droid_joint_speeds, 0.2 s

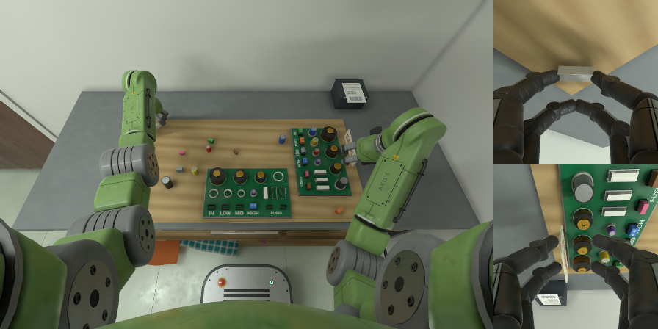R joints 25 -23 61 89 137 138 16, 468 -339 145, 34 0 -94, -1 100 0, 37, tips 18 -27 146, 18 26 146, -18 26 147, -18 -26 147. L joints 12 34 28 29 15 -89 -30, 697 379 45, 24 24 -94, -70 71 0, 33, tips 19 24 146, 18 -26 146, -18 -5 140, -18 5 141. Torso joints 711. Base. Head 0 60. Camera 101 1 741, 50 0 -87, 0 -100 0

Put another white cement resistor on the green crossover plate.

[0.00, 0.00, -0.03, 0.01, 0.03, -0.03, 0.02, 0.71, 0.000, 0.000, 0.000, 0.000, 0.000, 0.000, 0.000, 0.000, 0.000, 0.000, 0.000, 0.000, -0.26, -0.72, 0.63, 0.59, 0.20, -0.77, 0.72, 0.85, 0.003, 0.019, 0.010, 0.000, -0.027, 0.016, 0.000, -0.026, 0.015, 0.000, 0.026, 0.016, 0.009, 0.000, 0.000, 0.00, 0.00, 0.00]
